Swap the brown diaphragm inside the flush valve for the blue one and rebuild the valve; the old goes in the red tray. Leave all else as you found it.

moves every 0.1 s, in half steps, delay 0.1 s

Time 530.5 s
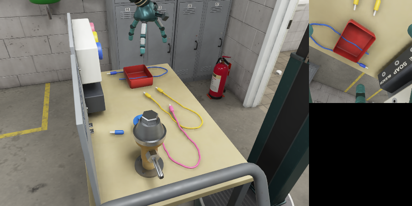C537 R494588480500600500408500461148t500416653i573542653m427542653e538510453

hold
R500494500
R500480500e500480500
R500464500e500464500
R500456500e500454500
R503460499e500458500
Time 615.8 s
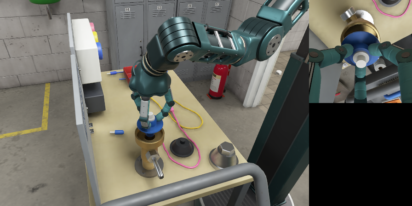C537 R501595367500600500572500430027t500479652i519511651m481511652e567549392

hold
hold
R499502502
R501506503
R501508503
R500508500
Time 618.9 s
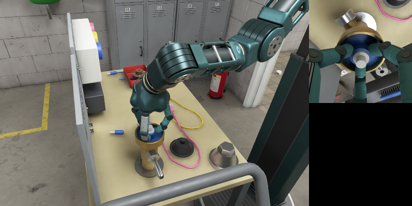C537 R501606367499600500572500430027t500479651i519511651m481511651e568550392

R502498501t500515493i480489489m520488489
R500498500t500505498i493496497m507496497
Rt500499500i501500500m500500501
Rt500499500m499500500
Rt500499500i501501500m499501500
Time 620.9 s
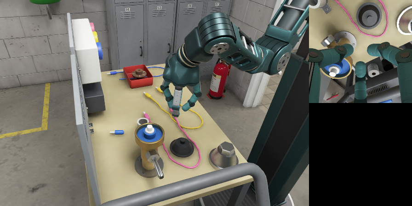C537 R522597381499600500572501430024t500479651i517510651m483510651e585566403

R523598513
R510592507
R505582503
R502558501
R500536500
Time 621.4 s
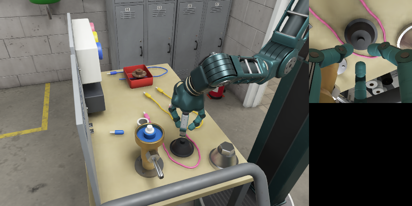C537 R528621385500600501572501430027t500478652i519511652m481511652e594571410

R500516500
hold
hold
hold
R500510500
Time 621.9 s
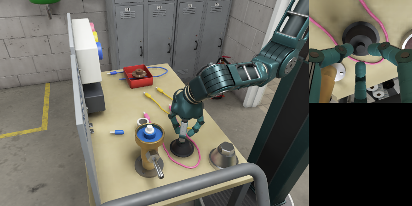C537 R528625385500600501572501430027t500478652i519511652m481511652e595571410

R499522497
R501528498
R500526500
R500516500
hold
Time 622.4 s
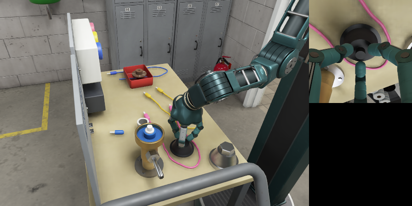C537 R528631385500600501572501430027t500478652i519511652m481511652e595571410

hold
R500500500t500503500i498499500m502499500
Rt500505500i496498500m504498500
Rt500505500
Rt500505500i496498500m504498500
Rt500505500i496498500m504498500
Rt500505500i496498500m504498500
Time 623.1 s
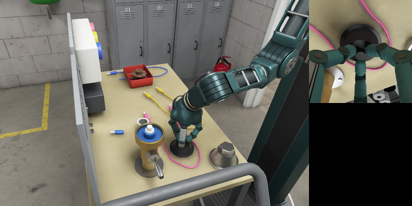C537 R528631384500600501572501430018t500484652i515509652m485509652e594571410

Rt500501500i496498500m504498500
Rt500503498i497498498m503498498
Rt500508496i490495495m509495495
Rt500513494i485491491m514492491
Rt500513493i484491490m515491490
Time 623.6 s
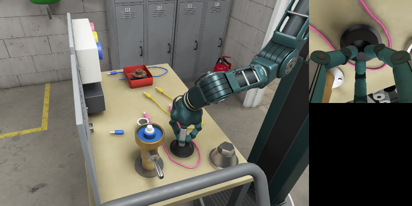C537 R528631384500600501572501430013t500486652i513508652m487507652e594571410

hold
hold
R500488500
R500472500
R500446500
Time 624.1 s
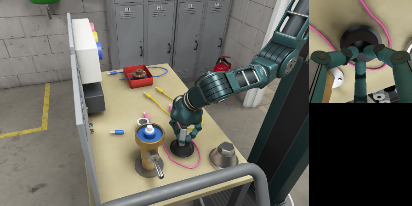C537 R528631384500600501572501430011t500488652i513507652m488507651e595571410

R500422500
R500404500
R498394499
R495392497
R489394495
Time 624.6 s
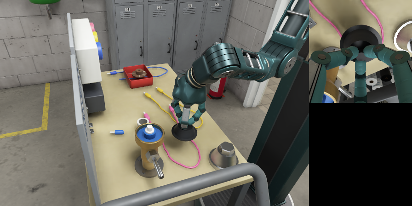C537 R528610384499600500572501430011t500488652i513507652m488507651e593570409

R476398486
R461408475
R440434461498500499500
R422460451
R412482444
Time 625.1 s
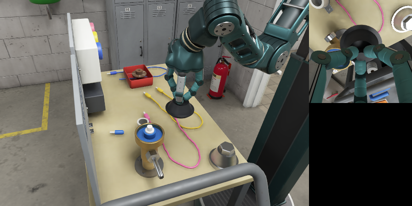C537 R520585379500600500572500430011t500488652i513507652m488507651e579561399

R414502445
R434532459
R463558477
R485556490
R497540498
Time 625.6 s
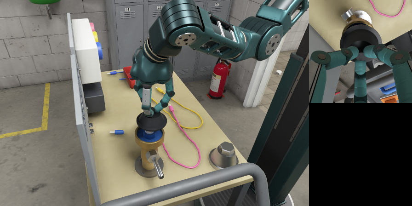C537 R501589368501600500572500430011t500488652i513507652m488507651e566548391

R500520500
hold
hold
hold
hold
R501502503
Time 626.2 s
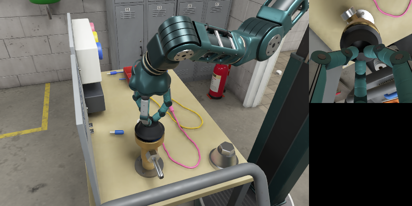C537 R501594367500600500572500430011t500488652i513507652m488507651e567549392

R501506503
R501508503
R500510500
R500510500
R500508500
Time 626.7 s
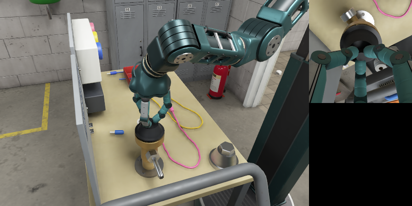C537 R501596367500600500572500430011t500488652i513507652m488507651e567550392

R500508500
R500508500
R500508500
R500510500
R500500500
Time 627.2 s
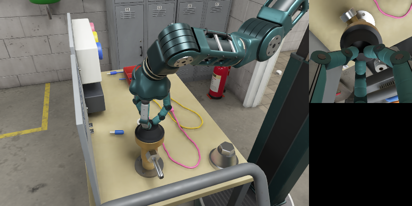C537 R501597367499600499572500430011t500488651i513507651m488507651e567550392

hold
hold
hold
hold
hold
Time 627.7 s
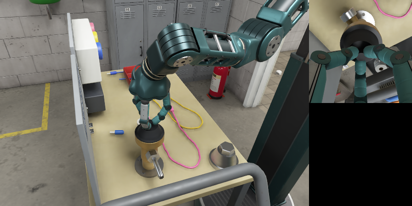C537 R501597367500600500572500430011t500488651i513507651m488507651e567550392

Rt500507497i489494494m510495495
Rt500502499i497499499m502499499
Rt500499500i501500500m499500500
Rt500499500i501501500m499501500
Rt500498500i501501500m499501500
Rt500498500i502501500m498501500
Rt500497500i502501500m498501500
Rt500497500i503502500
hold
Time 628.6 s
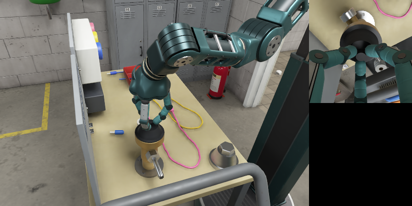C537 R501597367500600500572500430018t500484652i515509652m485509652e567550392

Rt500498500i502501500
R500498500
R500486500
R504472501501498498500t500499500i499500500
R520460502501492498500m499500500
R539458503500484500500t500495501i503502501m495503501
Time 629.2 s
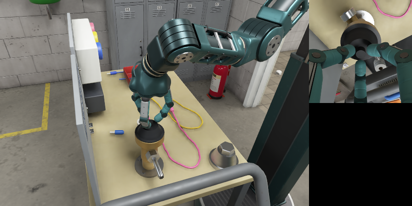C537 R501595367500600500572500431021t500482652i517510652m484509652e567549392

R561474506500472500500t500489501i509505501m490506501
R579492509500466500500t500484501i513508501m486508501
R585500508501462498500t500488500m489506500
R585500508501462498500i507504500
R582500508500462500500
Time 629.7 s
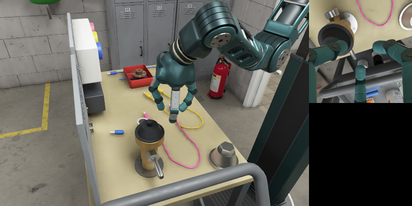C537 R517589369500600500587500451049t500467653i528516653m472516653e579561397

R582502508500464500500
R580502507501464498500
R582502508501462498500
R582504508499462497500
R580514507499464497500
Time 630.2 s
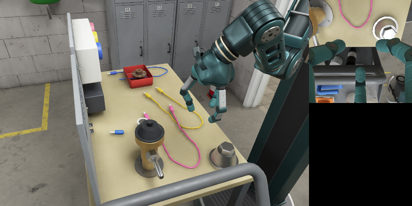C537 R539589371500600501599501483054t500465652i531518653m469518653e595570405

R579534506500466500500
R571558506500468500500
R554582506498476499500
R534596504499486497500
R515596503
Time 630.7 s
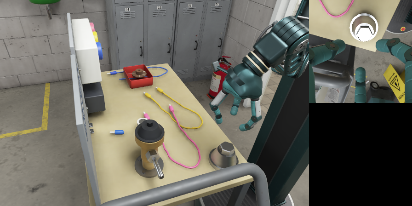C537 R558601373500600500599500513054t500465652i531518653m469518653e612576419

R503582499
R500558500
R500534500499500502500
R500514500
hold
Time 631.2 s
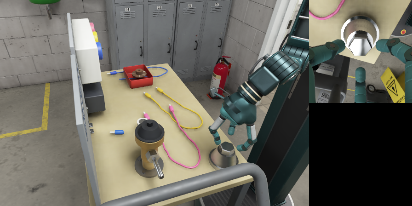C537 R560619373501600501599499515054t500465652i531518653m469518653e618577426

hold
hold
hold
hold
hold
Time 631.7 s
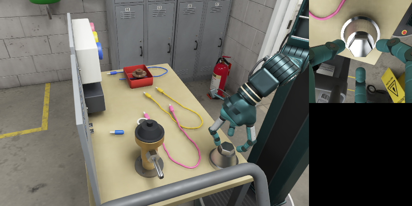C537 R560620373500600500599500515054t500465652i531518653m469518653e618577426

R500506500
R500514500
R499524502
R500528500
R500526500
R500520500
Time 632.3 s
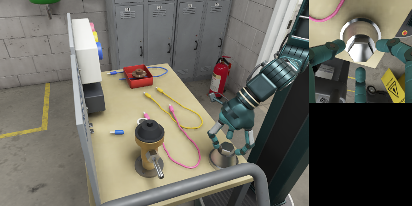C537 R560624373500600500599500515054t500465652i531518653m469518653e618577426

R500512500
hold
hold
Rt500503500i497498500m503498500
Rt500508500i492496500m508496500
Rt500512500i489494500m511494500
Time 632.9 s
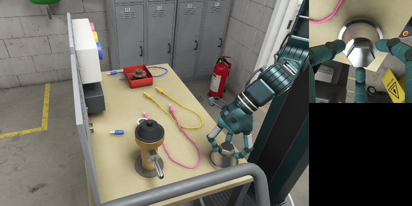C537 R560627373500600500599500515053t500465652i531518653m470518653e618577427

Rt500506500i495497500m505497500
Rt500506498i492495497m508495497
Rt500512495i484491492m516491492
Rt500519491i476486486m524486486
Ri476486487
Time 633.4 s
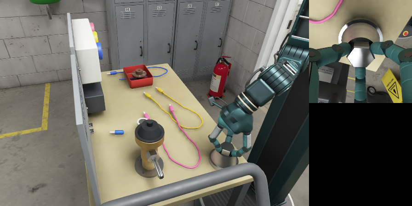C537 R560627373500600500599500515035t500474652i523513652m478513652e618577427

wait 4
R500496500
hold
hold
hold
R502486501
R502470501
R500444500
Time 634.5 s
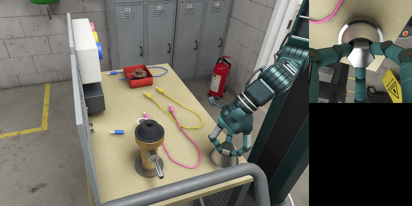C537 R560626373500600500599500515033t500475652i522513652m478513652e618577427

R500420500
R500402500
R498394499
R496392499
R493392500
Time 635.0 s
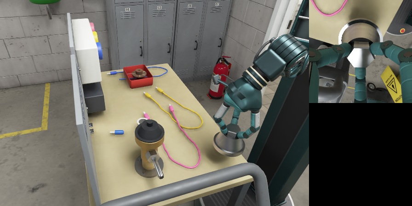C537 R560605373500600500599500515033t500475652i522513652m478513652e615576422

R480394498
R462402495
R439416494
R418436492
R404458492
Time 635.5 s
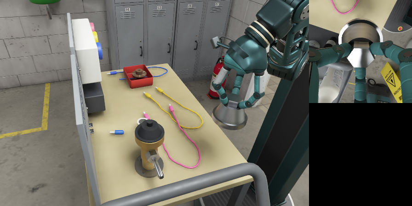C537 R553579372500600500599500515033t500475652i522513652m478513652e599572406

R396478492
R395490490
R395496490
R393498489
R394500488
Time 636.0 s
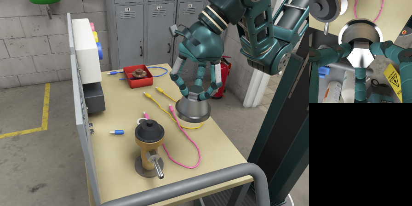C537 R525574370501600501599499515033t500475652i522513652m478513652e580562399

R399510488499498502500
R408524490499494502500
R441546493498488503500
R477562499498484503500
R497556501499486502500
